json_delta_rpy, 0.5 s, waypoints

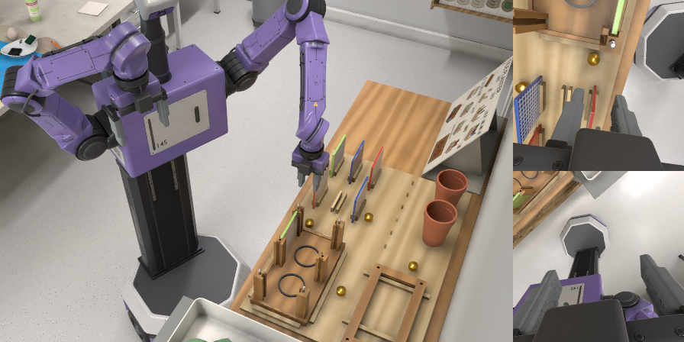R 374 -199 601, 0 0 -100, 0 -100 0, 94. L 423 245 187, 1 0 -100, -88 -47 -1, 34. Base. Camera 1305 -550 1454, -57 40 -72, 58 81 -1

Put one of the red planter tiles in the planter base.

{"right": {"position": {"x": -0.2, "y": -0.7, "z": -0.1}}, "left": {"position": {"x": -47.2, "y": 85.4, "z": -9.7}, "rotation": {"roll": 0.1, "pitch": 1.0, "yaw": -0.1}}}
